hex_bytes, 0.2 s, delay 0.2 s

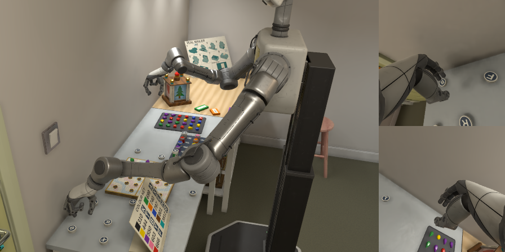R -157 736 1742, 0 100 0, -98 0 18, 39, tips 14 23 134, 25 78 135, 7 78 136, -11 44 71. L -363 919 1008, 1 100 1, 99 -1 14, 39, tips 14 -23 134, 26 -79 135, 7 -78 135, -11 -44 71. Base. Camera 990, 2 47 88, 100 -4 0

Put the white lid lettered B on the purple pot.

7FE8098048008008009ED8008008008008008008008008008008008007AB78E8308037FF7F09EE800800800800800800800800800800800800800800800
